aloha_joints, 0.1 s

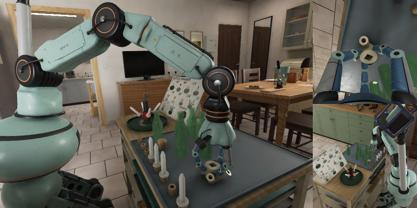R joints 58 60 61 10 54 -131, 306 -560 51, 0 1 -100, 38 92 0, 35, tips 0 -16 145, 27 14 146, -26 14 146. Torso joints 231. Base. Camera -53 -765 344, 59 77 -23, 78 -62 -6
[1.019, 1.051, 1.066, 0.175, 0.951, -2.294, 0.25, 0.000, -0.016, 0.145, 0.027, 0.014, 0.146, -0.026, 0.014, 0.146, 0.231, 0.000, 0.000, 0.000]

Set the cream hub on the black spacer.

[1.025, 1.001, 1.087, 0.177, 0.974, -2.296, 0.14, 0.000, -0.004, 0.139, 0.008, 0.005, 0.138, -0.007, 0.004, 0.138, 0.232, 0.000, 0.000, 0.000]
